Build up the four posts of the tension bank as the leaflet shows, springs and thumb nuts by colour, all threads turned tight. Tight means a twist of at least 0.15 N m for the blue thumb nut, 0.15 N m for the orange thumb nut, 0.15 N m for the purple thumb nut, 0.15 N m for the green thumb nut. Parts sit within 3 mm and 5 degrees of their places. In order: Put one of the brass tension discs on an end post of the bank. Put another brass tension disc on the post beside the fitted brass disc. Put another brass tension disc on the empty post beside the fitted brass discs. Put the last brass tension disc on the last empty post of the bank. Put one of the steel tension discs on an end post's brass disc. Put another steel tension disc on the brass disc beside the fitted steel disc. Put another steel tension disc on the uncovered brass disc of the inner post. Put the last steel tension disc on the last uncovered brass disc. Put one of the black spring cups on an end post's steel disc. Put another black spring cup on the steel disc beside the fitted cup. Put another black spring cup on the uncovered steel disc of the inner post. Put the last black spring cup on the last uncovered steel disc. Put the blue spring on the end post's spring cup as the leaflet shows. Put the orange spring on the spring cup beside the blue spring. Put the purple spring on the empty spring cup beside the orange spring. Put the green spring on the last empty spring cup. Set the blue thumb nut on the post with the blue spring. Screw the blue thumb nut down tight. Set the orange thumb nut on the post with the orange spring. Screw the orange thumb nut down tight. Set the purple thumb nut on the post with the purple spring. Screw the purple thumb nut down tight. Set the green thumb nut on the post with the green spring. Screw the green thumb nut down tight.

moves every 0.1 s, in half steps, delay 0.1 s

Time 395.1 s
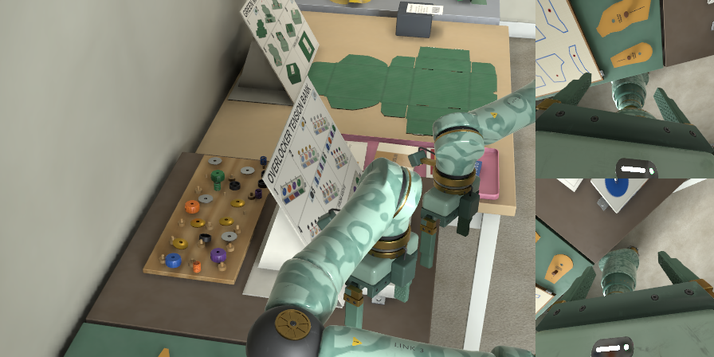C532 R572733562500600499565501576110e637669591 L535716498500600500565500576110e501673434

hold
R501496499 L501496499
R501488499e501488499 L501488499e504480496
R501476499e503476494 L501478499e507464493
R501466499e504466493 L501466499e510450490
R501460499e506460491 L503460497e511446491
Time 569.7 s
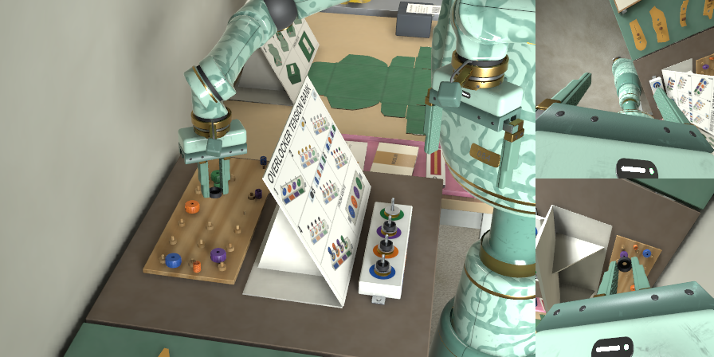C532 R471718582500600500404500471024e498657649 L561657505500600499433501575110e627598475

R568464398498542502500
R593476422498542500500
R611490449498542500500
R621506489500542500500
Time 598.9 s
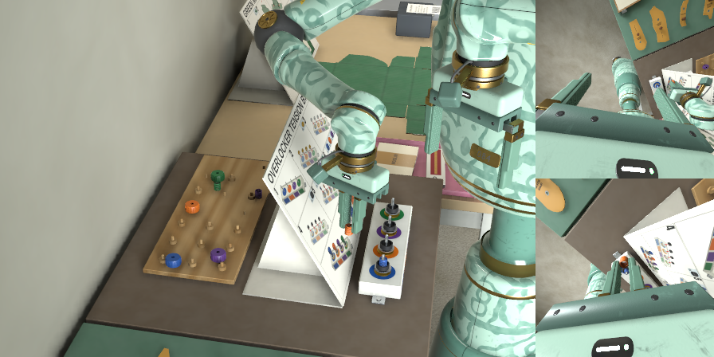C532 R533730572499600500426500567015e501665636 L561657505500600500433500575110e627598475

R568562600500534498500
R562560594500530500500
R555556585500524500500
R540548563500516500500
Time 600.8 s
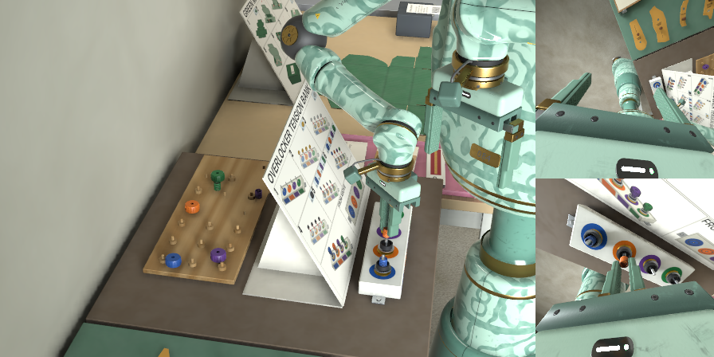C532 R553753602500600500452500588015e513676658 L561657505500600499433500575110e627598475

R500510500
R500510500
R500510500
R502510500
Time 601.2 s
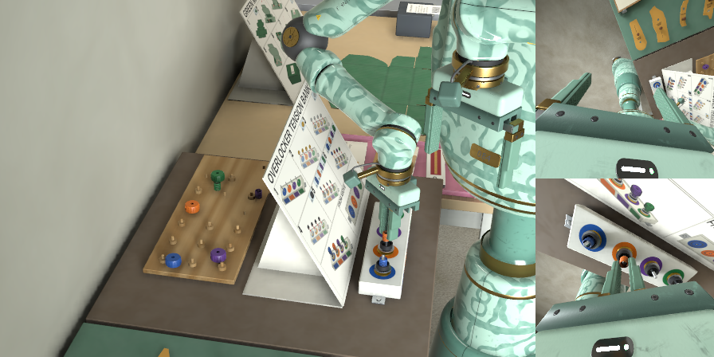C532 R553756602500600500452500588015e513677657 L561657505500600499433500575110e627598475

R502508500
R500508500
R500510500
R500510500
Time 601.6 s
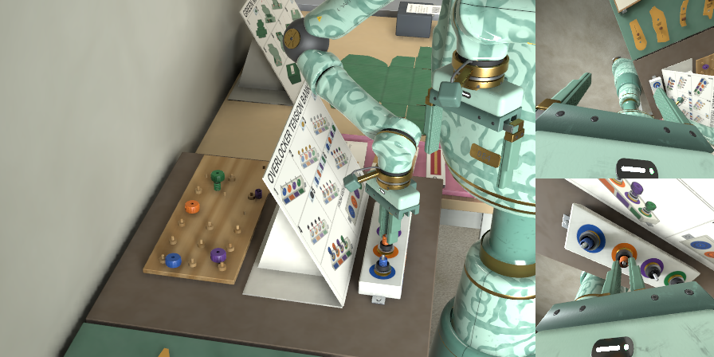C532 R553758602500600500452500588015e514677657 L561657505500600499433500575110e627598475

hold
hold
hold
R500500502500500500510
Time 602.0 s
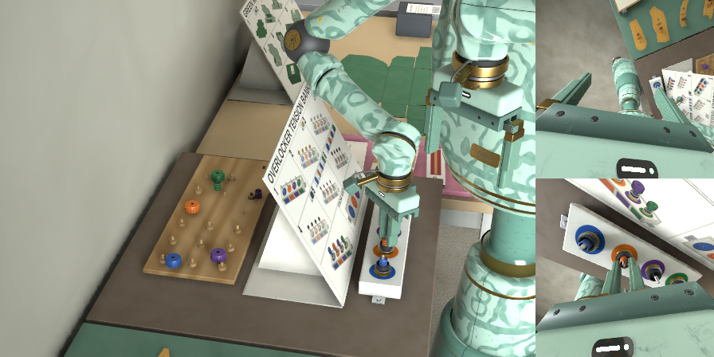C532 R553759602500600500452500588015e514678657 L561657505500600500433500575110e627598475

R500500502500500500508
hold
hold
R500488498
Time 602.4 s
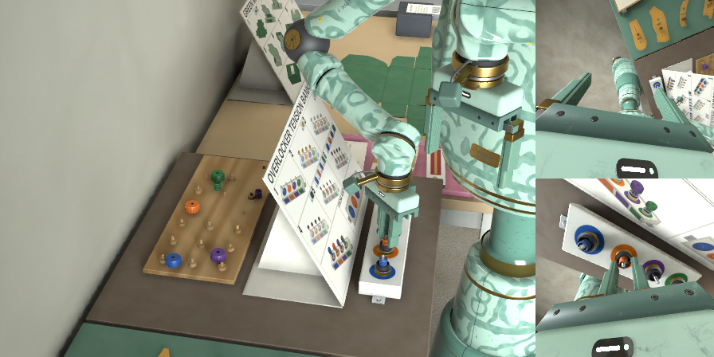C532 R553759602500600500452500588023e514678657 L561657505500600499433500575110e627598475

R496468494500498500500
R483446475500492500500
R463432448500484500500
R444428426500476500500
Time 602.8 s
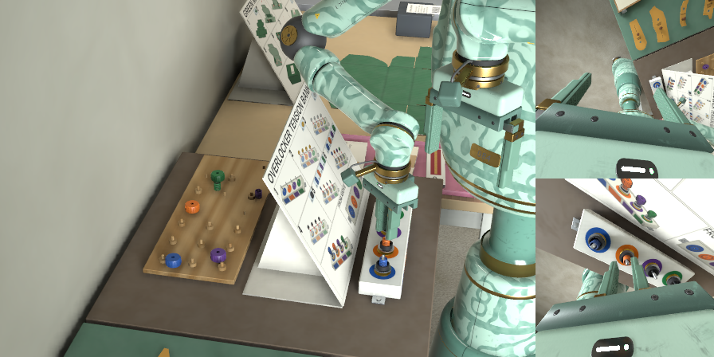C532 R550751599500600500449500586023e512676657 L561657506500600499433500575110e627598475

R433428414500470500500
R425430411502466500500
R421432413502462500500
R417436413500460500500
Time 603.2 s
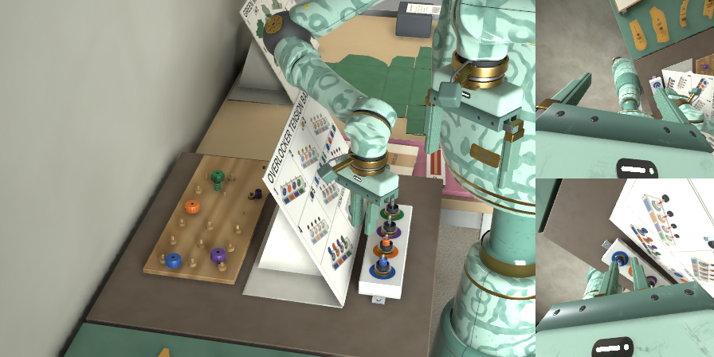C532 R536736581500600500431500572023e504669646 L561657505500600499433500575110e627598475

R413438417500458500500
R405442422500454500500
R398446430500452500500
R387454443500452500500
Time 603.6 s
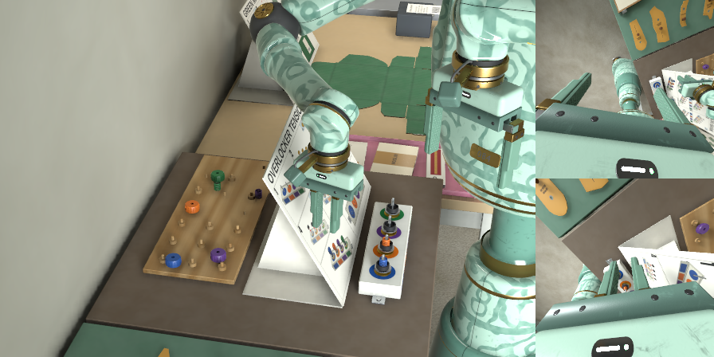C532 R514722562500600500410500543023e497658632 L561657505500600499433500575110e627598475

R378460459500450502500
R373470484500448502500
R373482514500446500500
R383496549500446500500
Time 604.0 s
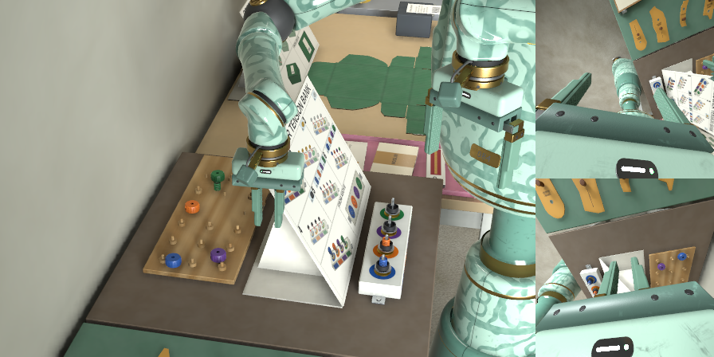C532 R492716557501600500401500512023e496654629 L561657505500600499433500575110e627598475

R399508584500446502500
R423518610500446502500
R446524625500446502500
R470532628500446500500
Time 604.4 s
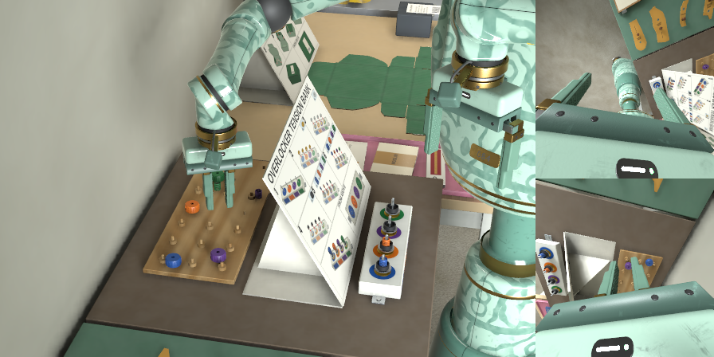C532 R472718575500600500403500474023e495653640 L561657505500600500433500575110e627598475

R490538630500446500500
R504544630500448500500
R514548627500450500500
R524552626502450498500
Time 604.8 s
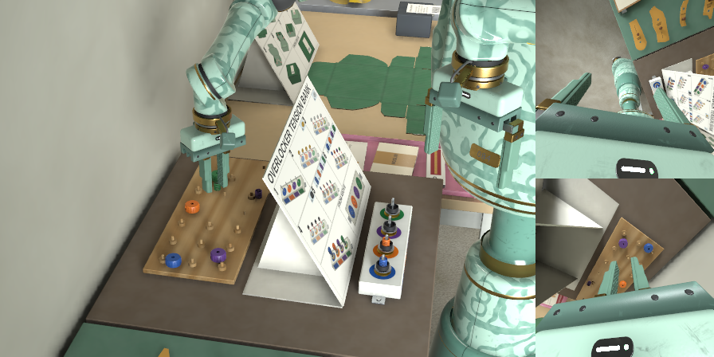C532 R470726602500600499420499440023e499651662 L561657505500600500433500575110e627598475

R531554622502452498500
R537558618500454500500
R541562615500458500500
R543564613500460500500
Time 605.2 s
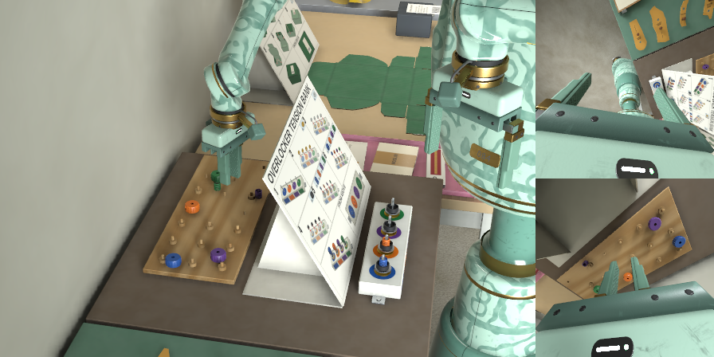C532 R478740630500600500448500415023e507644682 L561657505500600500433500575110e627598475

R545566609500462498500
R544570603500468498500
R540572593500472500500
R534566570500478500500
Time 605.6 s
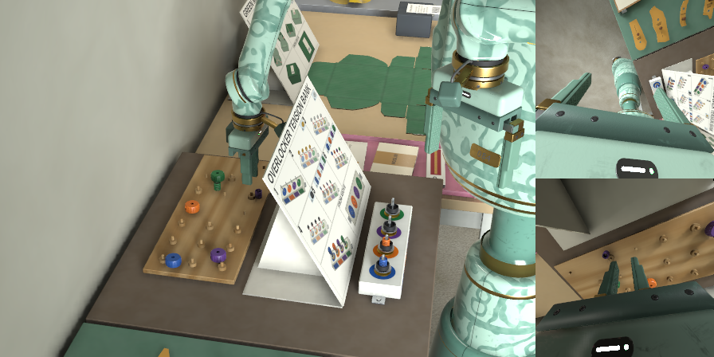C532 R485753649500600500467500406023e511642687 L561657505500600500433500575110e627598475

R523552544500486500500
R511534521500492500500
R504514506
hold
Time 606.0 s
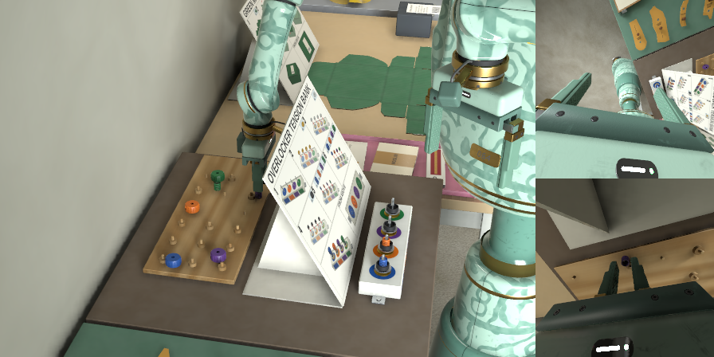C532 R489763658500600500477500403023e512646687 L561657505500600500433500575110e627598475

hold
hold
R496506500
R492512500
R494512500
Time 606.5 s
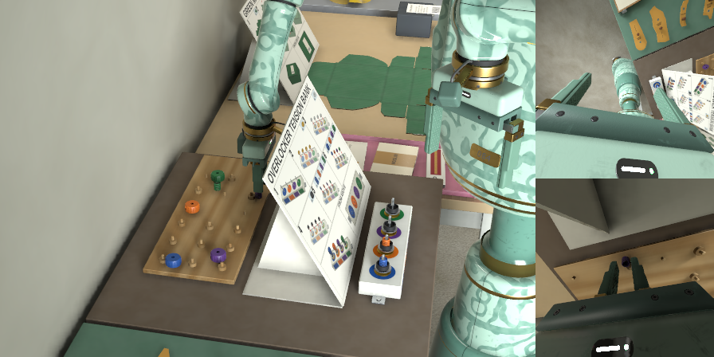C532 R489764658500600500477500403023e512647686 L561657505500600499433500575110e627598475

R498510500
R500512500
R500512502
hold
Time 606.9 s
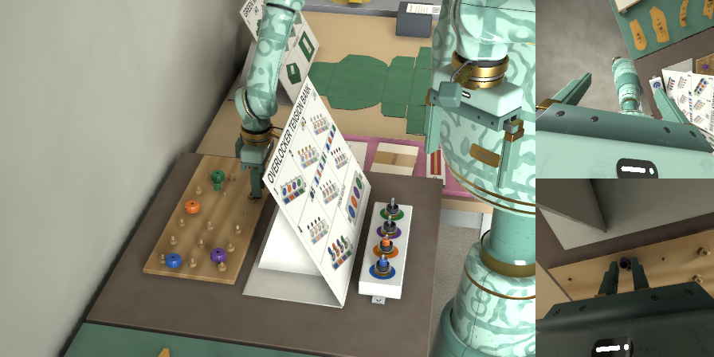C532 R488766657500600500477500403023e512649686 L561657505500600499433500575110e627598475

hold
hold
R502498500500500500486
hold
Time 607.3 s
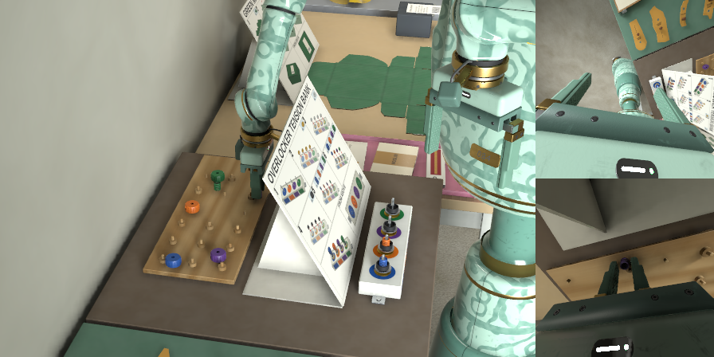C532 R488767658500600500477500403016e512649686 L561657505500600499433500575110e627598475

R500500500
hold
R500488498
R500468498
R495444486500504500504
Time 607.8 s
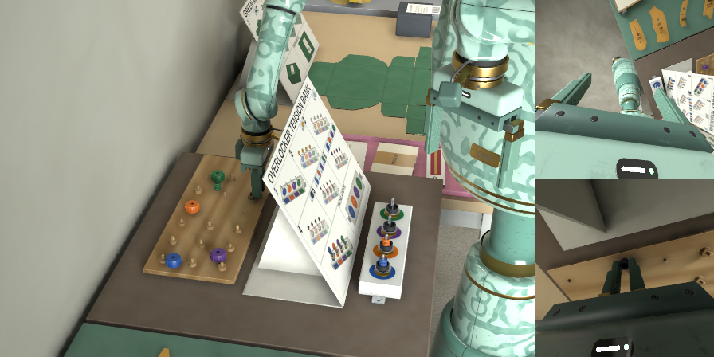C532 R488766658500600500477500403015e512649686 L561657505500600499433500575110e627598475

R484426463500512500500
R476418438500518500500
R467416418500522500500
R464418406500524500500
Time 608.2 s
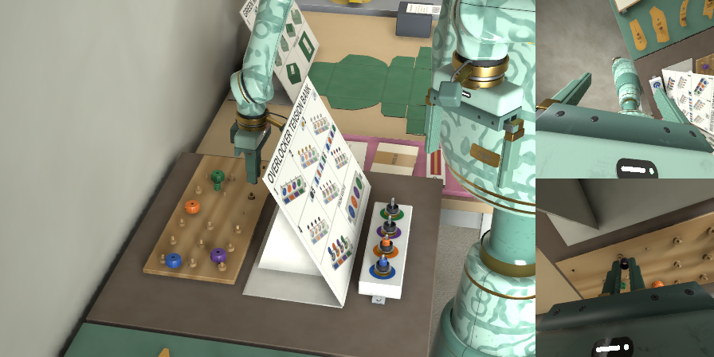C532 R486752650500600500470500405015e511641688 L561657506500600499433500575110e627598475

R464420400500528500500
R466420400500530500500
R468420400500532500500
R468420400500534500500
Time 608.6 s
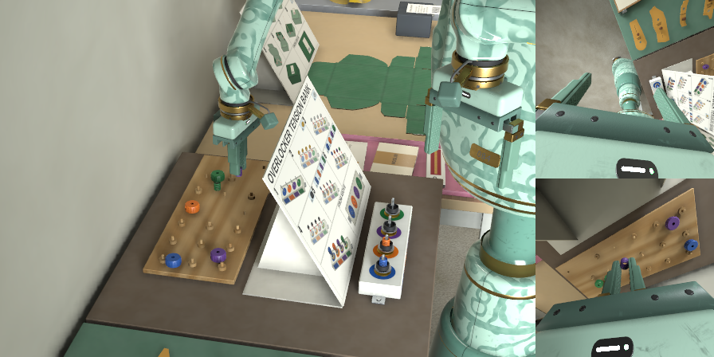C532 R477733628500600500449500414015e507642682 L561657505500600499433500575110e627598475

R470420398500536500500e467518444
R472422396500536500500
R476422394500538500500
R482424395500540502500
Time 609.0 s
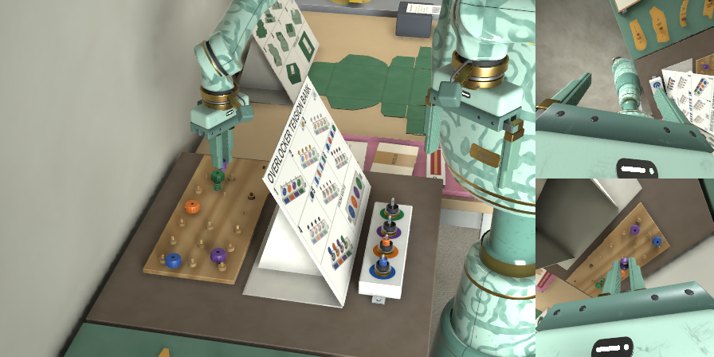C532 R471716607500600500429500430015e500646669 L561657505500600499433500575110e627598475

R488426393500542502500
R497430390500542502500
R509436386500542500500
R527444387500542500500
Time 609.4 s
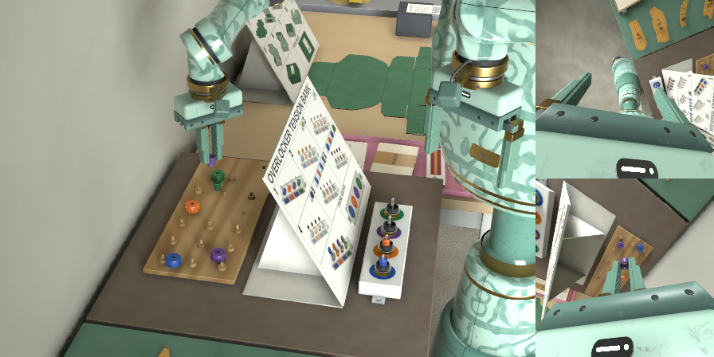C532 R470701584500600500411500454015e493645649 L561657506500600499433501575110e627598475

R547452391500544502500
R572464404500544502500
R595480422498544502500
R613496451498544500500
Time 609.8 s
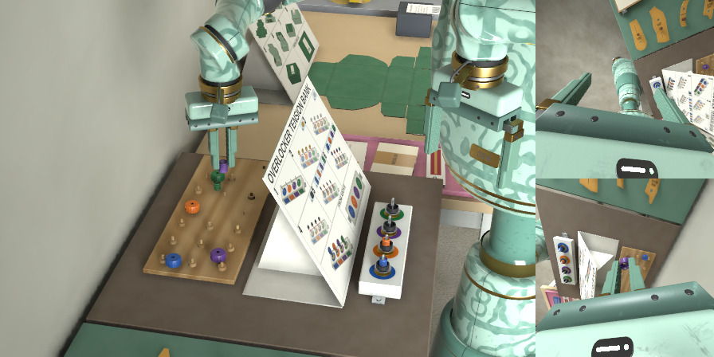C532 R479693564500600501402500479015e492642635 L561657505500600499433500575110e627598475

R623510483498544500500
R621526517498544498500
R613542547498544498500
R600554568500542498500
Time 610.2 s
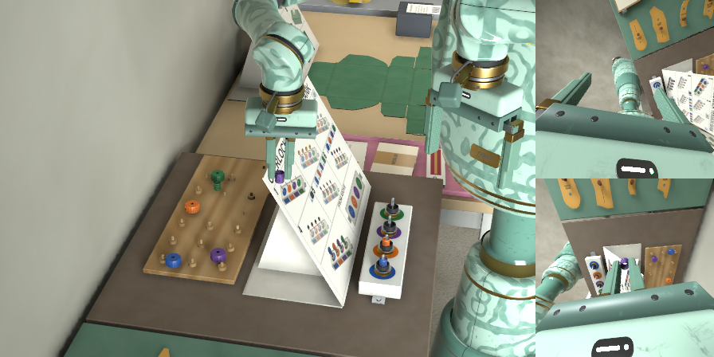C532 R506695560499600500401499515015e492642632 L561657505500600500433500575110e627598475

R589564578500542498500
R579570581500540498500
R575576585500540498500
R571578584500538498500
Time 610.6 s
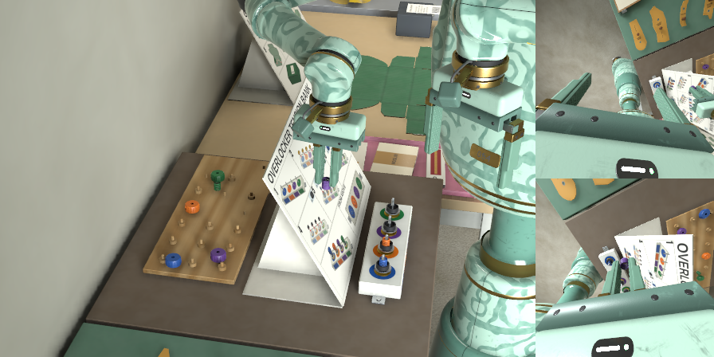C532 R524709576499600500410499543015e494649642 L561657505500600500433500575110e627598475

R567578584500536498500
R565578584498534500500e532550562
R563578584498532500500e538550562
R565578584500530500500
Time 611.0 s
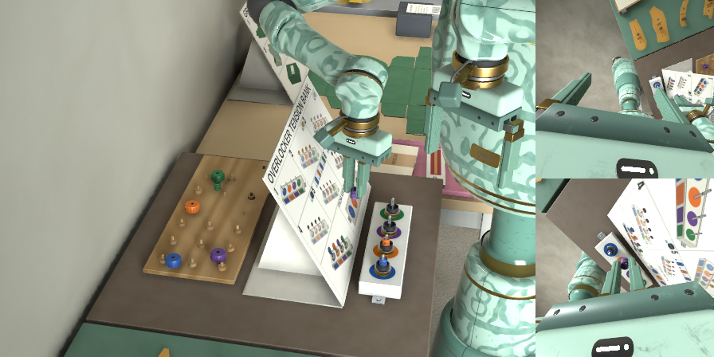C532 R536724591500600500422500563015e498656651 L561657505500600500433500575110e627598475

R563578584500528500500
R559574582500524500500
R555570578500520500500
R544560563500516500500
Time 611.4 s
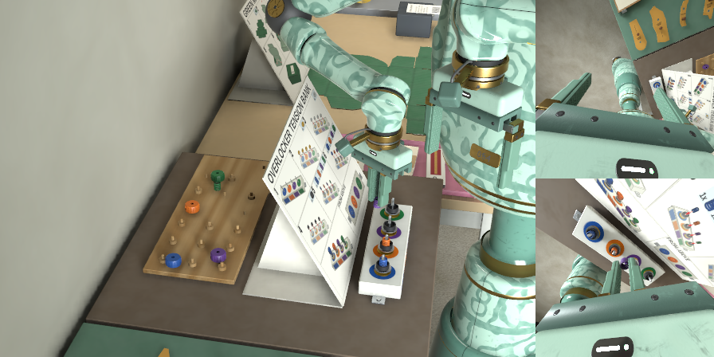C532 R550742610500600500438499578015e508666665 L561657505500600500433500575110e627598475

R528546542498510500500
R513530521498506500500
R506512508
hold
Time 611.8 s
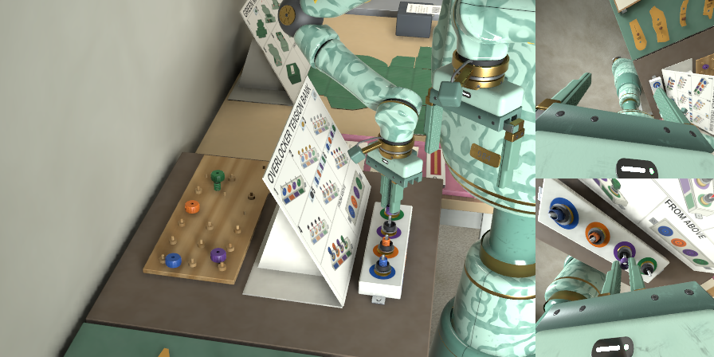C532 R555751618500600500444500583015e512668669 L561657505500600500433500575110e627598475

hold
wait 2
R500500498
R502500498
R502504498
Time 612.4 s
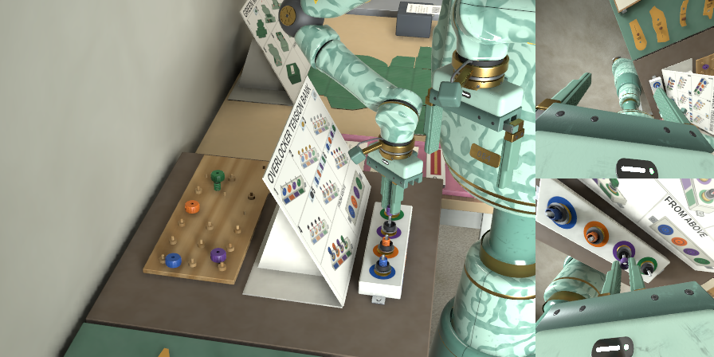C532 R555751618500600500443500582015e512668669 L561657505500600499433500575110e627598475

R502508500
R500510500
R500510500
R500510500
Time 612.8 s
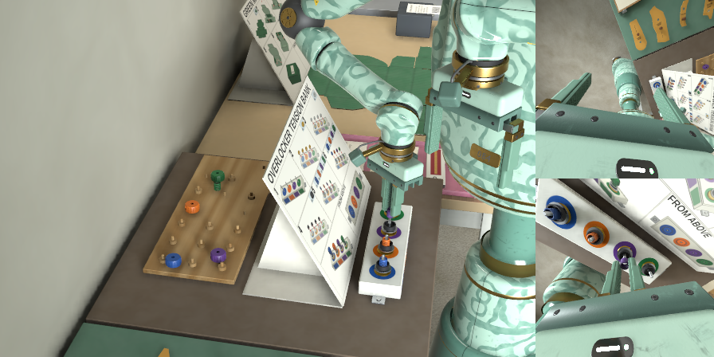C532 R556753618500600500443500582015e512669668 L561657505500600499433500575110e627598475

R500510500
R502510500
R502510500
R500510500
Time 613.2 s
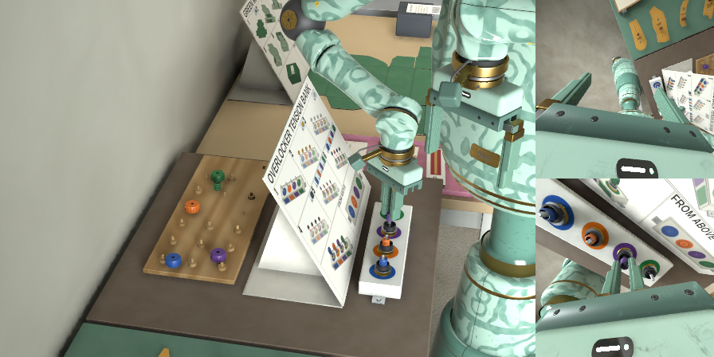C532 R556755618500600500443500582015e513670668 L561657505500600499433500575110e627598475

R500510500
R500510500
R500510500
R500510502
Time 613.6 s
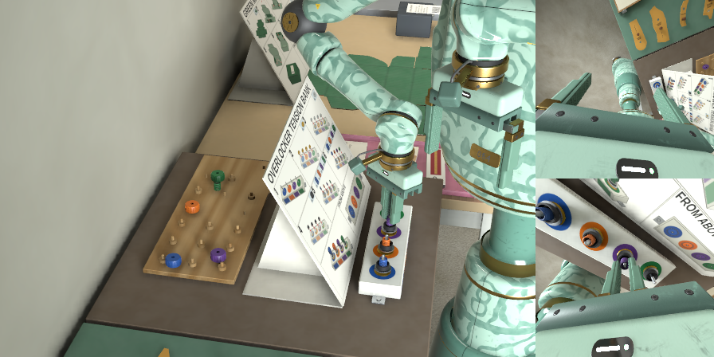C532 R556757618500600500443500582015e513671667 L561657505500600499433500575110e627598475

R500508502
R500504500
hold
hold
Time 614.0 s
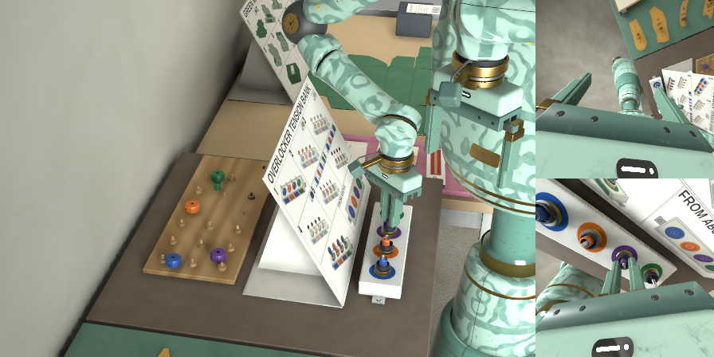C532 R556759618500600500443500582015e513672667 L561657505500600499433500575110e627598475

R500500500500500500510
R500500500500500500508
hold
hold
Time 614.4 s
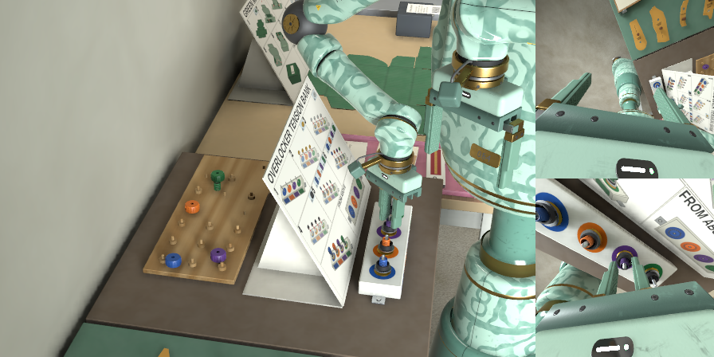C532 R556759618500600500443500582023e513672667 L561657505500600500433500575110e627598475

R500488498
R496470494e488486497
R481450475
R461438446502498500500
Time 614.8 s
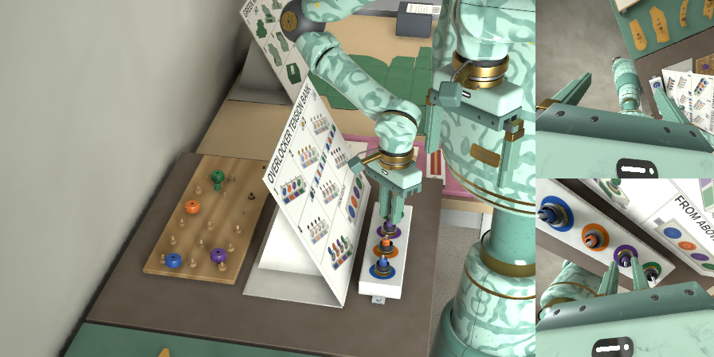C532 R555755617500600500443500582023e512671667 L561657506500600499433500575110e627598475

R447432421
R436432406500498500500
R432434402500498500500
R430438402500496500500e462472432
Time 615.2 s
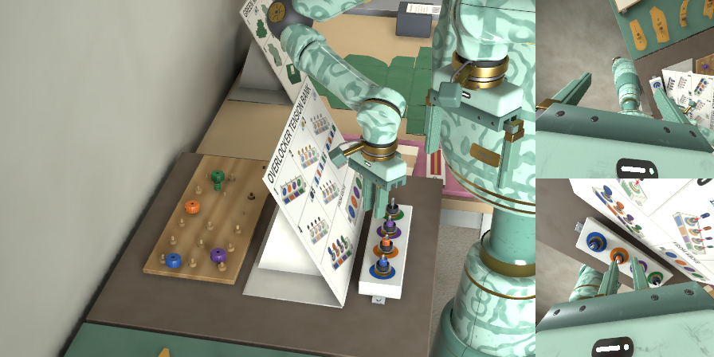C532 R543741600500600500442500582023e506666660 L561657505500600499433500575110e627598475

R428440401500496500500
R426442401500496500500
R424444401
R420444403500496500500
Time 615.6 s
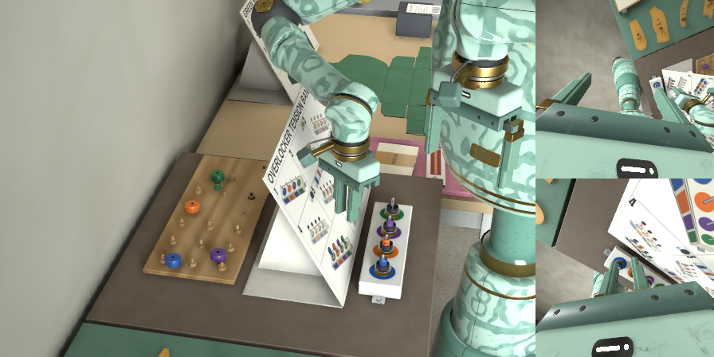C532 R528728579500600500440500580023e499660646 L561657505500600499433500575110e627598475

R413448409500496500500
R405456416500496502500
R392466433500496502500
R378478461500496502500
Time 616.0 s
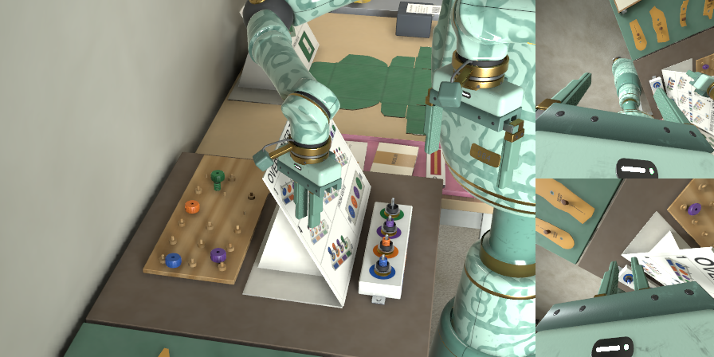C532 R506717559500600500438500578023e495652630 L561657505500600499433500575110e627598475

R370488492500496500500
R372498524500496500500
R386508557500496502500
R408522589500496502500
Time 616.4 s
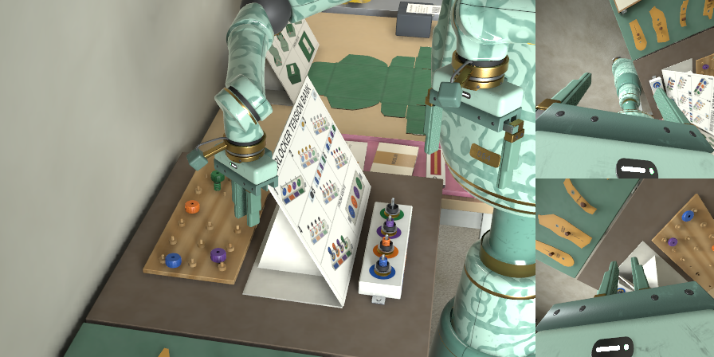C532 R483716560501600500435501576023e494650630 L561657505500600499433500575110e627598475

R431534614500496502500
R452540625500496502500
R468544628500496502500
R478546629500496500500
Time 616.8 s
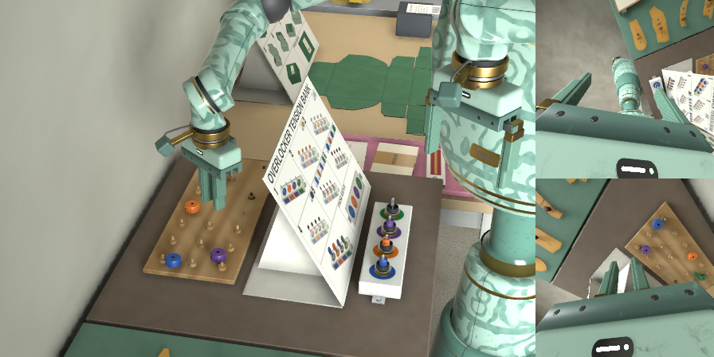C532 R470723583500600500433500574023e495651646 L561657505500600500433500575110e627598475

R484548629500496500500
R488548628500496500500
R494550628500496500500
R496552628500496500500
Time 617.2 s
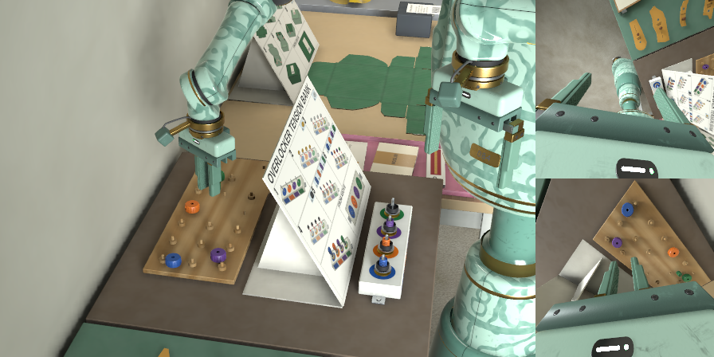C532 R466733610500600500431500572023e499649665 L561657505500600500433500575110e627598475

R496552626500496500500
R498552626
R500554626500498500500
R500558624500496498500
